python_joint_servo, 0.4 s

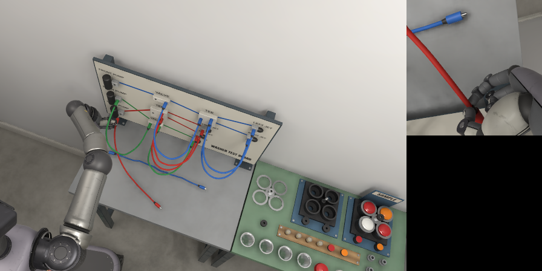R joints 96 8 59 55 -102 -82 -51, 620 -146 108, 27 -91 -31, 6 33 -94, 0, tips 15 31 90, 17 46 92, 6 38 53, -8 37 47. Torso joints 844. Base. Camera -23 -455 1443, 45 -3 -89, 15 -98 11
arm.servo_j([1.668, 0.147, 1.032, 0.961, -1.779, -1.427, -0.892])
arm.gripper.move(0.000)
arm.move_thumb(0.015, 0.031, 0.090)
arm.move_index(0.017, 0.046, 0.092)
arm.move_middle(0.006, 0.038, 0.053)
arm.move_ring(-0.008, 0.037, 0.047)
torso.move(0.844)
base.move(0.000, 0.000, 0.000)

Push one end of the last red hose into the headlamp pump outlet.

arm.servo_j([1.686, 0.191, 1.016, 1.021, -1.820, -1.358, -0.854])
arm.move_thumb(0.016, 0.038, 0.087)
arm.move_index(0.017, 0.039, 0.088)
